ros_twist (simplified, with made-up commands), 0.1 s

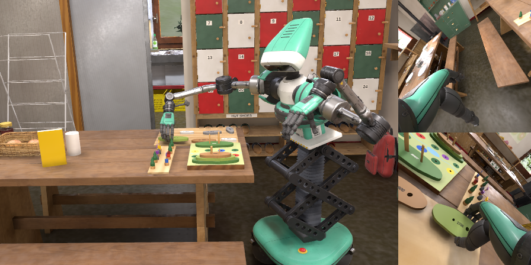R 622 -351 40, 0 0 -100, 34 94 0, 54, tips 16 14 125, 21 82 125, 4 82 125, -13 80 122, -27 80 110. L 374 544 285, -1 0 -100, -100 0 1, 96, tips 15 12 123, 21 -106 124, 4 -106 125, -13 -107 122, -28 -104 102. Base. Camera 1088 1705 693, -28 -92 -29, -95 30 -3

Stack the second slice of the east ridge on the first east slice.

right_twist: {linear: {x: 0.115, y: 0.020, z: 0.170}, angular: {x: -0.01, y: -0.01, z: -0.86}}
right_gripper: {position: 0.039}
right_thumb: {thumb_x: -0.007, thumb_y: -0.042, thumb_z: 0.022}
right_index: {index_x: 0.011, index_y: 0.038, index_z: 0.010}
right_middle: {middle_x: 0.000, middle_y: 0.024, middle_z: 0.008}
right_ring: {ring_x: 0.000, ring_y: 0.000, ring_z: 0.000}
right_little: {little_x: 0.000, little_y: 0.000, little_z: 0.000}
left_twist: {linear: {x: 0.000, y: 0.000, z: 0.000}, angular: {x: 0.00, y: 0.00, z: 0.00}}
left_gripper: {position: 0.096}
left_thumb: {thumb_x: 0.000, thumb_y: 0.000, thumb_z: 0.000}
left_index: {index_x: 0.000, index_y: 0.000, index_z: 0.000}
left_middle: {middle_x: 0.000, middle_y: 0.000, middle_z: 0.000}
left_ring: {ring_x: 0.000, ring_y: 0.000, ring_z: 0.000}
left_little: {little_x: 0.000, little_y: 0.000, little_z: 0.000}
cmd_vel: {linear: {x: 0.000, y: 0.000}, angular: {z: 0.00}}
